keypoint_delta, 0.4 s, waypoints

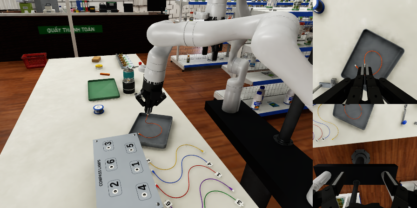R 220 224 827, 0 100 0, -19 0 98, 85. L -24 418 718, -14 98 14, 95 10 29, 1. Camera 528, 1 48 87, 100 -2 0

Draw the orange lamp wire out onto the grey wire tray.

L480545515517500498525503500
